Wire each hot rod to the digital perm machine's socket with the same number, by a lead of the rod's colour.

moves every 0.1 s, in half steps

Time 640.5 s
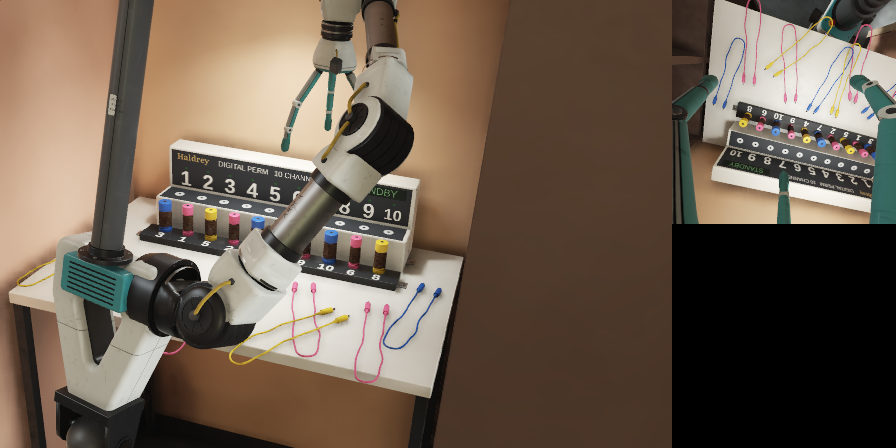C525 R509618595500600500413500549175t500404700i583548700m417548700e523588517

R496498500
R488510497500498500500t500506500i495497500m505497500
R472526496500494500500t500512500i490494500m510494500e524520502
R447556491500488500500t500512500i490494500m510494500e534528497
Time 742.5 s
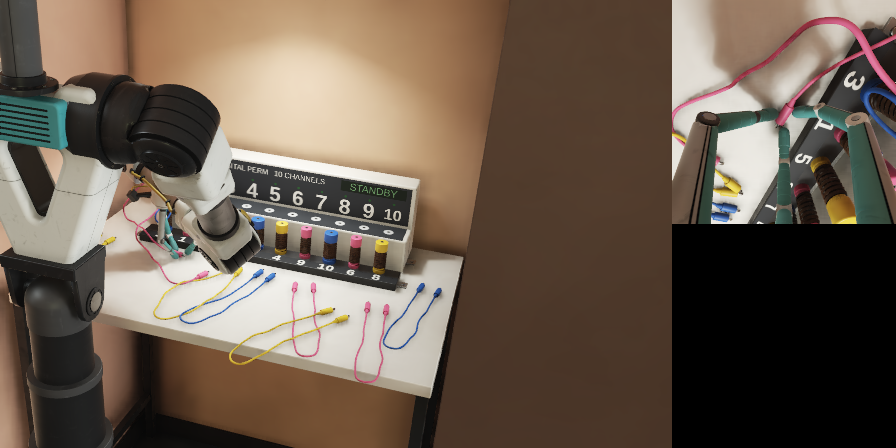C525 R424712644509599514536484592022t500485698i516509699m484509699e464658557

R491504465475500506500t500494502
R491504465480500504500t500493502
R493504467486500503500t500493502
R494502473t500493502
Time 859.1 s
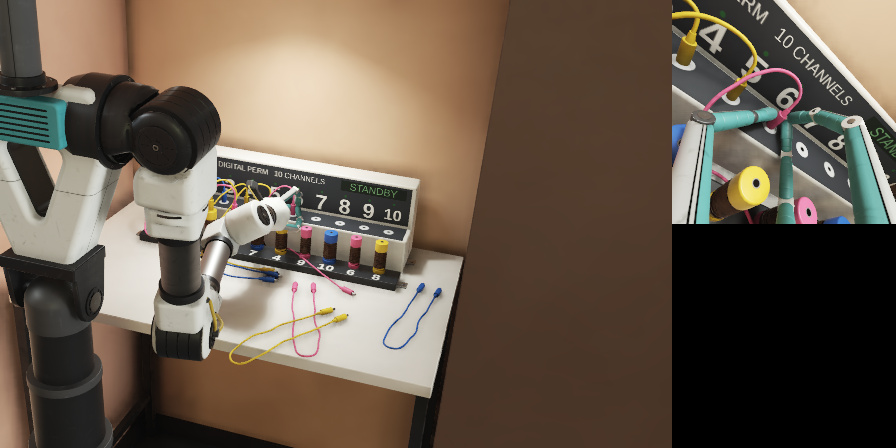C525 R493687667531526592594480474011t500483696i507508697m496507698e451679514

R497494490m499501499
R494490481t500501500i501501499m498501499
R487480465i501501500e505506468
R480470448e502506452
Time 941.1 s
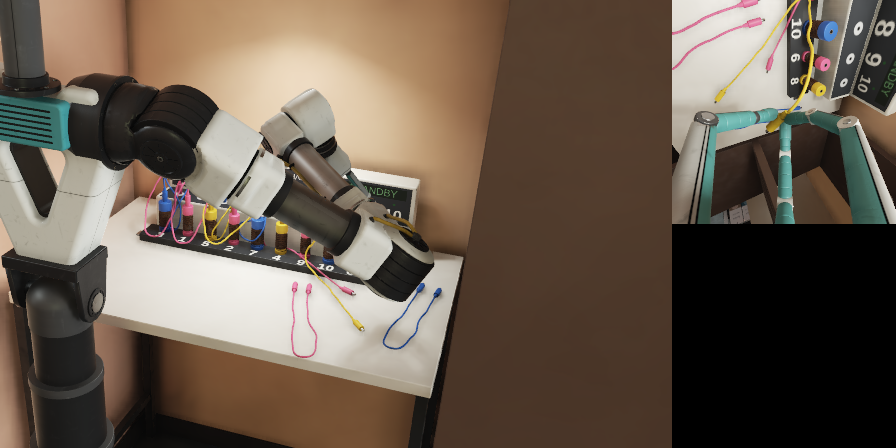C525 R526662602537587533572451549005t500485697i504504696m496504697e534634503

R525502627572592532500e433584558
R511514631580576531500e425590534
R489526626592546526500e422596475
R471532622605516521500e384624430
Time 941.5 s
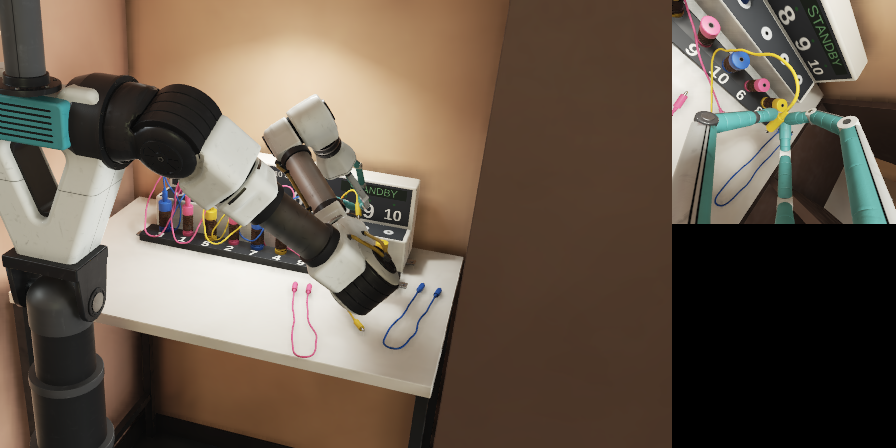C525 R529663625540576550591459489005t500485697i504504696m496504697e522649511

R461538609605496513500e364630404
R458538597601488511500
R463542583586486507500
R470548572562486505500
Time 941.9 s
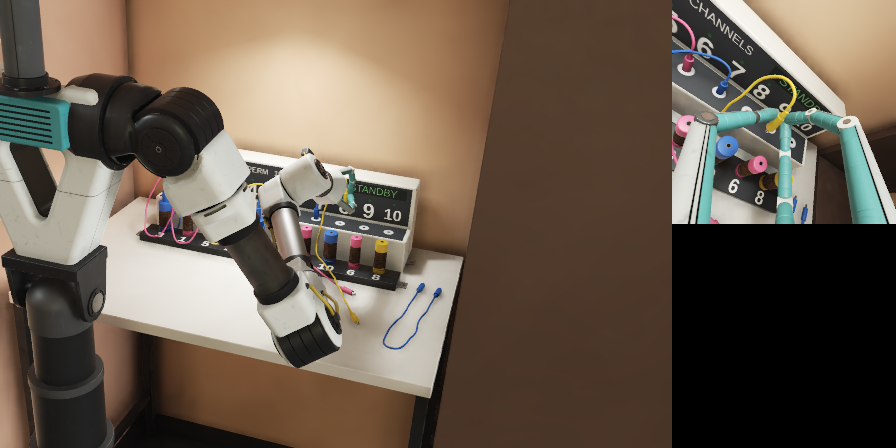C525 R524666644534545583594477474005t500485697i504504696m496504697e500668499

R483552561538490503500
R494556552
R502552544t500520493i480487490m524484487
R503540532t500518494i482488491m521485489
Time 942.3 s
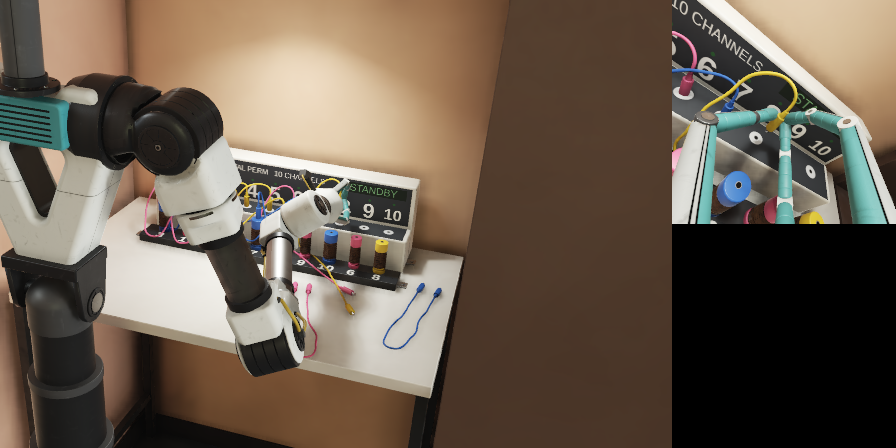C525 R521674655529526592596485474005t500485697i504504696m496504697e487674501

R502526520
R501510508502500498500
hold
hold
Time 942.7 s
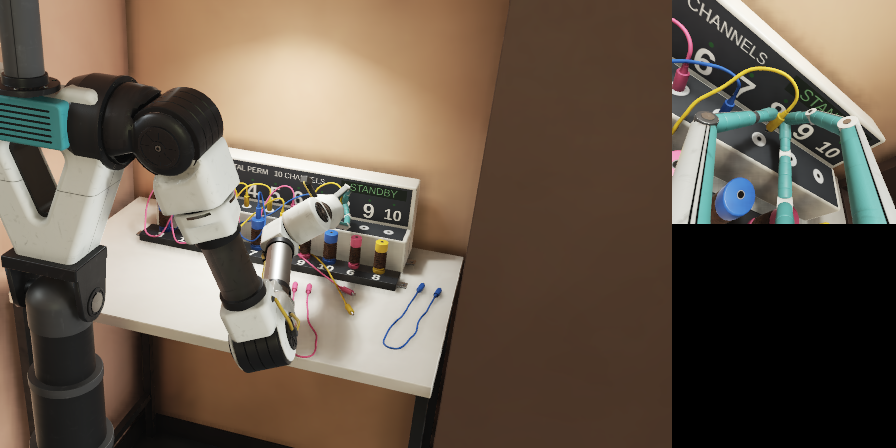C525 R522679659529525592595485474005t500485698i504504696m496504698e485675504

hold
R496506500500500498500
R496514500500500496500
R496522500
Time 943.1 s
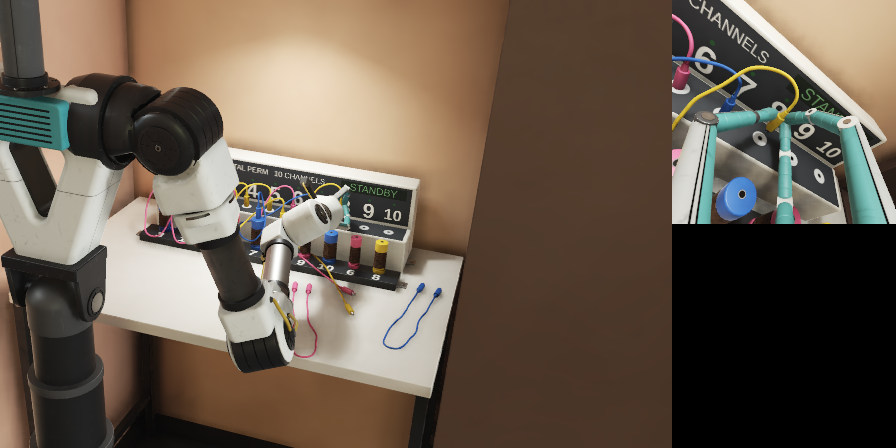C525 R522680659529525592595484474005t500485698i504504696m496504698e483675504

R496526500501500494500e486504501
R496526498
R496524498
R498518498
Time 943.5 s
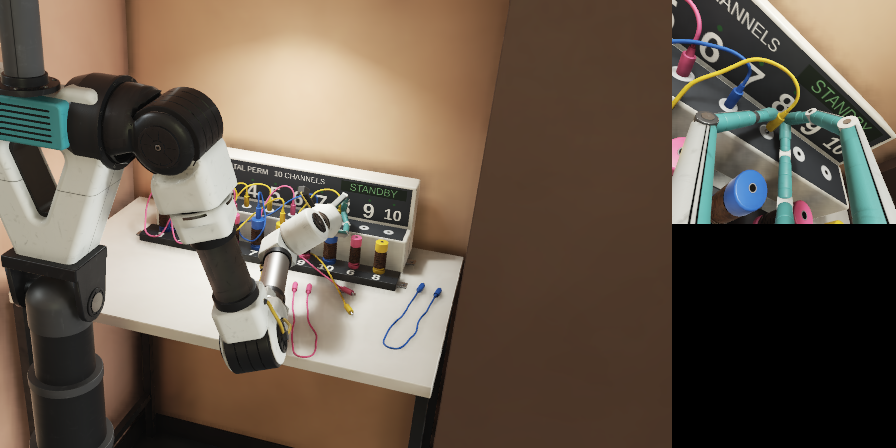C525 R522684659530524593595482474005t500485698i504504696m496504698e481676504

R498514498
Rt500521492i478486489m524483486
Rt500524491i475484487m527481484
Rt500527489i471482484m530479482
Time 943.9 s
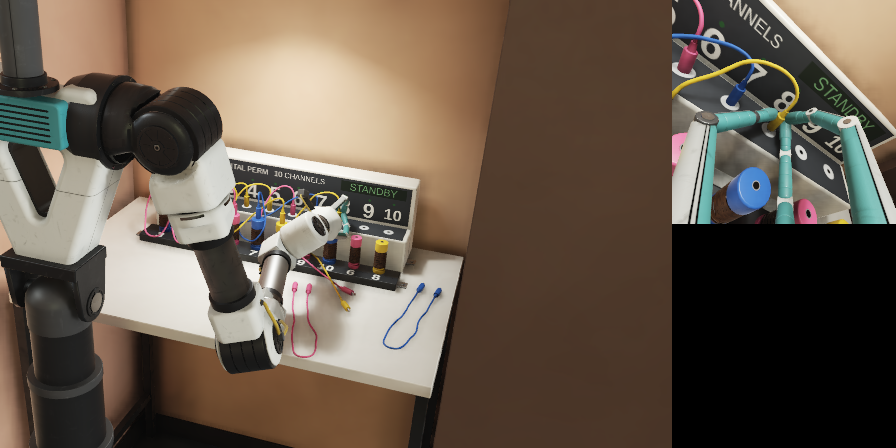C525 R522685659530523593595482474005t500485697i504505696m497504698e479677504

hold
R498506500
hold
R500508498t500534485i463477476m538474474
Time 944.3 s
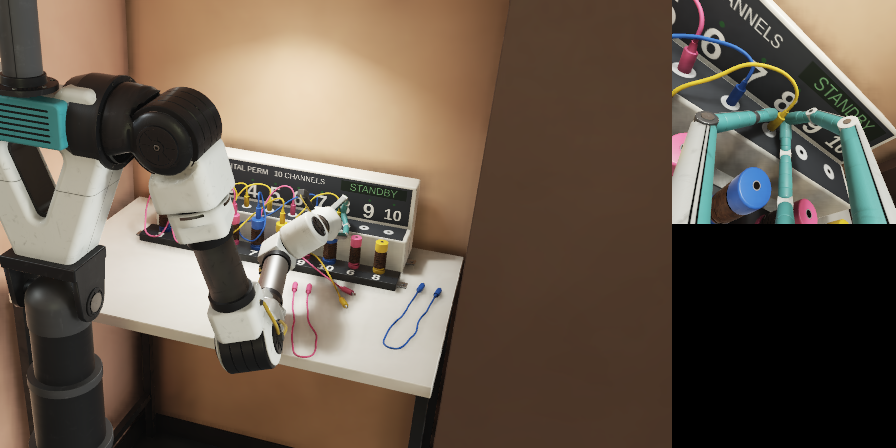C525 R522685659530523593595482474005t500485697i504505696m497504697e479677504

R502514498t500536483i461476474m540473472
R504518496i460476473m540473471
R502522498
R502526498i461475474
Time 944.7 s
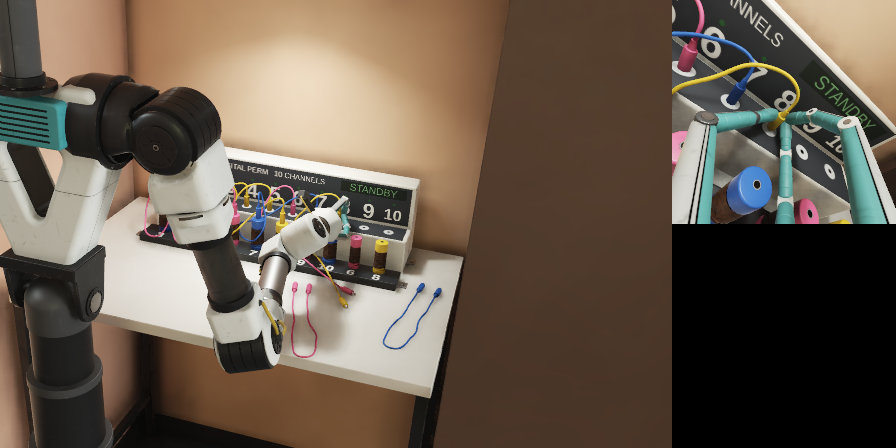C525 R522686659529523593595482475005t500486697i504505696m497505697e479677504

R502530498496502502500
R502528496
hold
hold
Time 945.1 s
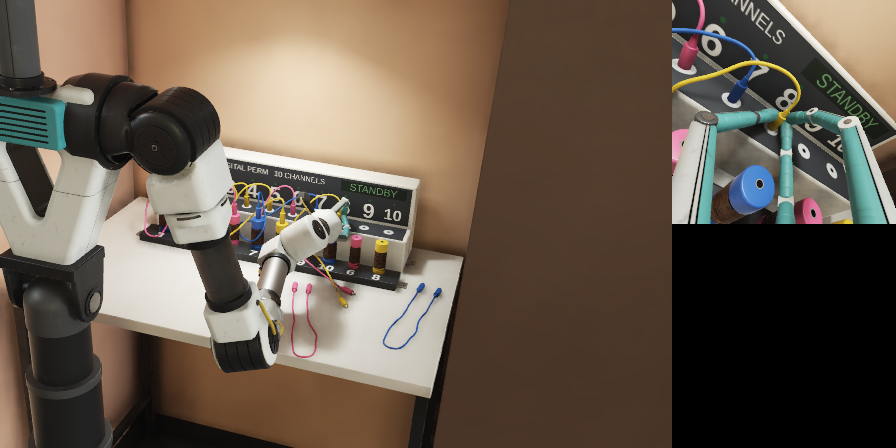C525 R522687659529523593595482474005t500486697i505505696m498505697e478677505

R502512496t500533485i462475475m538474473
R502500496t500525490i471481484m529480482
R502498496t500509497i490493496m510493495
R500498496t500499500i500501500m500501500
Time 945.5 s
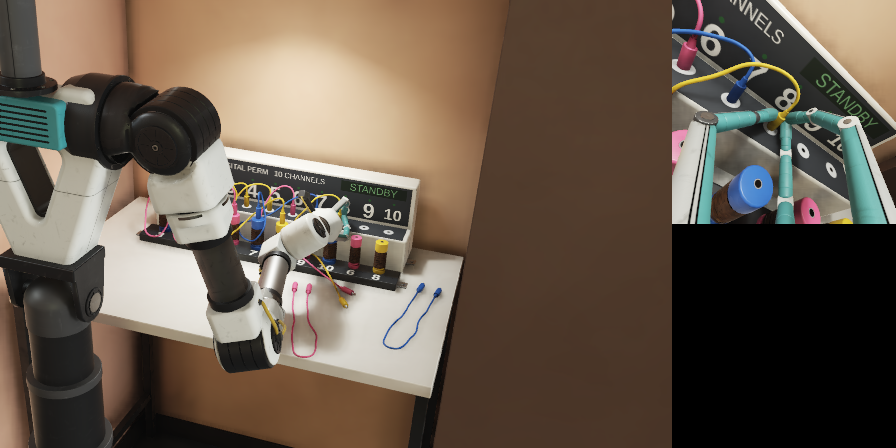C525 R522687659530524593595483474005t500485697i504505696m497505698e479677505

Ri501501500m500501500
Rt500499500i502501500m500501500
hold
Rm499500499
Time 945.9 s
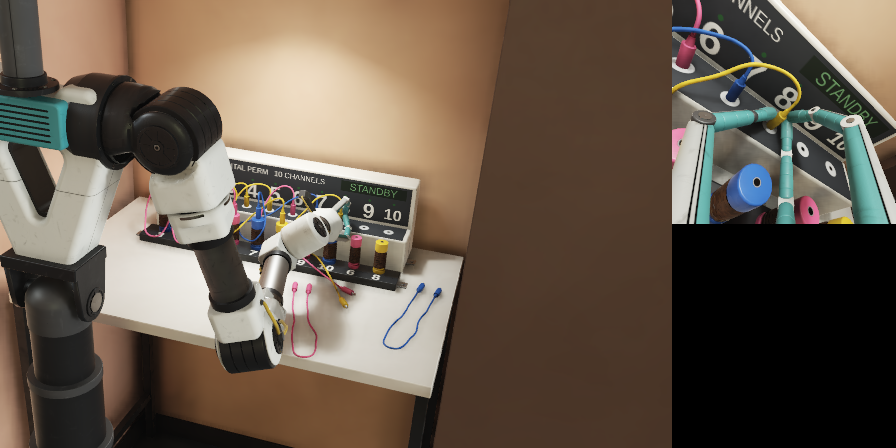C525 R522687659530524592595482474010t500483697i507507697m496506698e479677504

R495494492
R491490483t500500499i500501499m497501499
R487482465t500499499i500501500m497501500
R480472448t500498500i503502500m496501500e511498447
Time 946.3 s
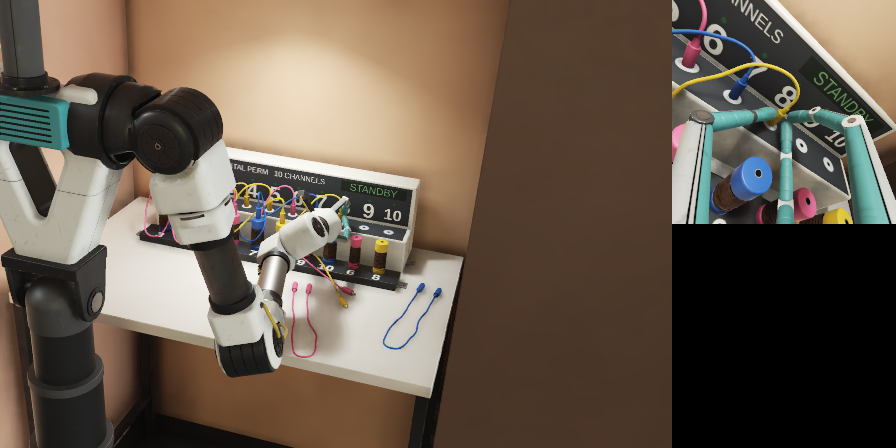C525 R521685655530525592595482474013t500482696i508507697m494507697e479677502

R471464419t500498502i507502502m491503502e509498418
R459462394498500496500i507502502m491503502e507494394
R436474378483496483500t500500502i506501502m493502502
R414488378465492465500i503501501
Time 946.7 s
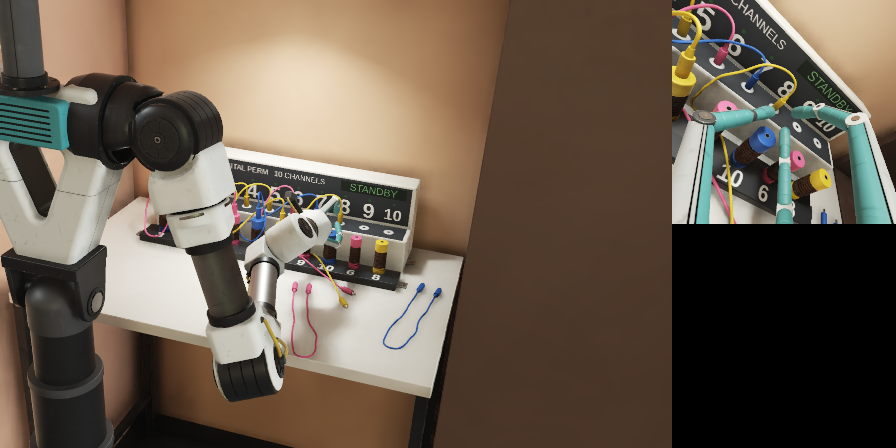C525 R514681638530528591594476476025t500480699i516509699m484510699e481676486

R395512391444486447500
R384530402429480436500m499500500
R377542409421472433500i501500500e566474504
R379546411419468435500m499500500e554482531
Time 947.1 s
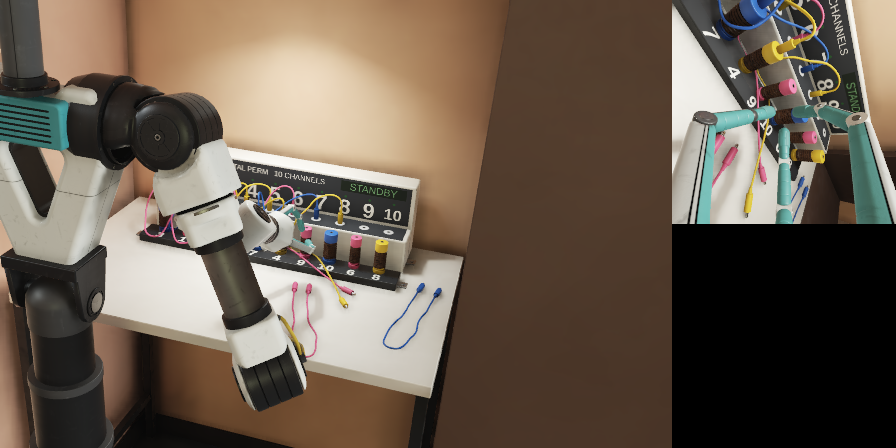C525 R495687621534550580580440503026t500481699i517510699m483510699e489671478

R392544420421462443500
R413538432424460447500
R446528451426450451500
R475522470430440454500
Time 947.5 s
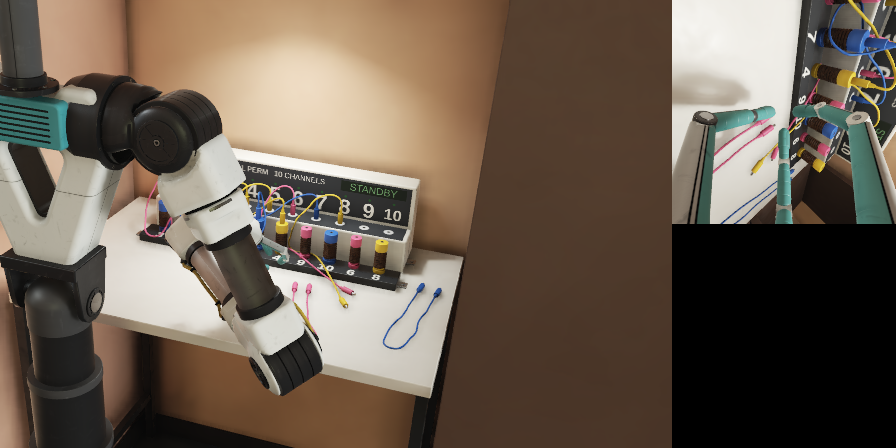C525 R482694610536568564557430543026t500481699i517510699m483510699e495670486

R501512484432424454500e594448570
R519508494434412454500e613428566
R532502499436402456500
R540500503439396461500
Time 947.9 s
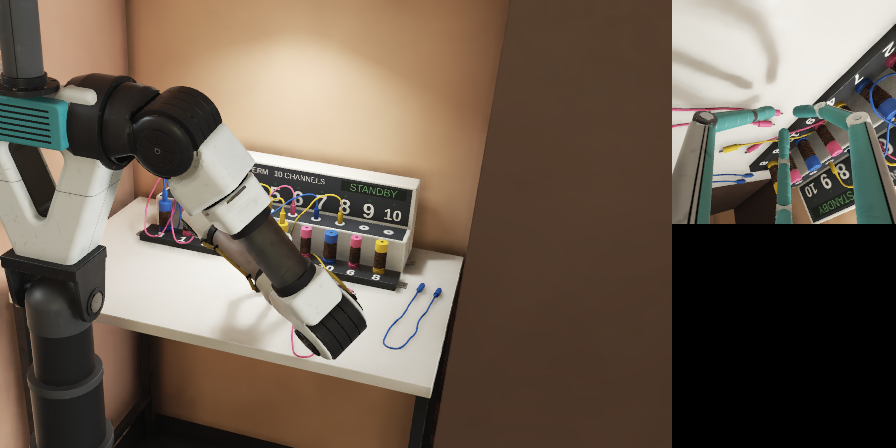C525 R485698607528583549499449586026t500481699i517510699m483510699e511660498

R545498508443392465500
R551498510447388467500
R555498511448386471500
R557498511452384476500
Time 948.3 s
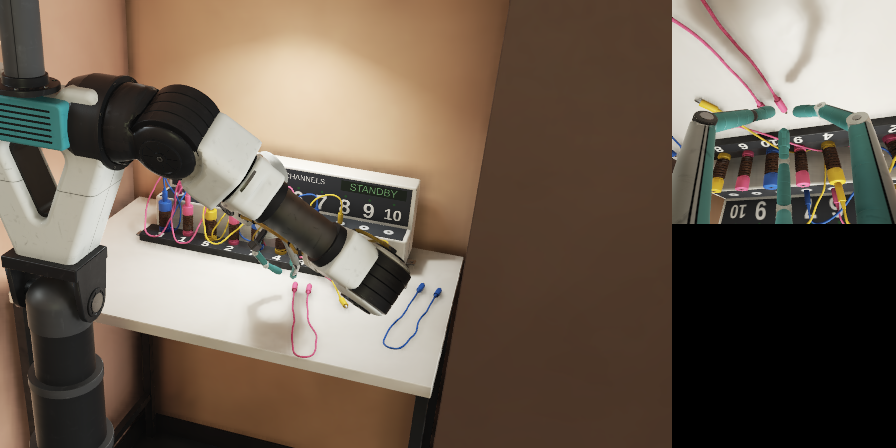C525 R493699608518592536437482576027t500481699i517510699m483510699e528643505

R553500513456382480500
R549506512461384485500
R541518510469402489500
R534528507478426494500
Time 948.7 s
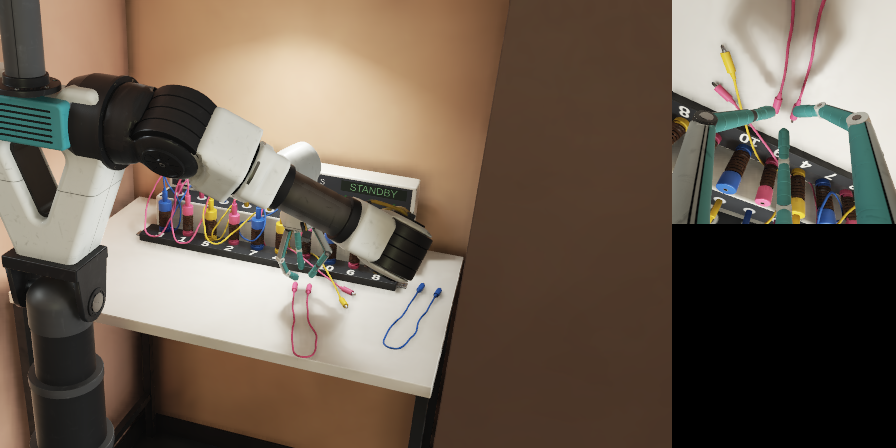C525 R501701609507597523403501526027t500481699i517510699m483510699e535631510

R522534502488456497500
R510532501
R502522498
hold
